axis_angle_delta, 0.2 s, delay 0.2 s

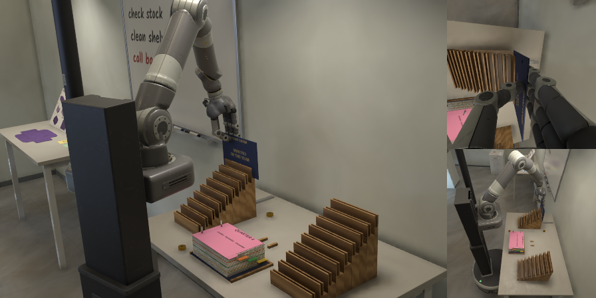R 633 195 307, 26 -7 -96, 93 -24 27, 0, tips 0 -6 174, 30 15 190, 0 14 190, -30 19 191. Base. Camera -889 -1152 861, 71 64 -28, 66 -75 -6

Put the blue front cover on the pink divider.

position: 0.1 -0.1 0.1; rotation: -0.41 -0.65 0.65 0.2; thumb: 0.0 0.7 -0.3; index: 0.0 -0.3 0.0; middle: 0.0 -0.2 0.0; ring: 0.0 -0.1 0.0
base: 0.0 0.0 0.0
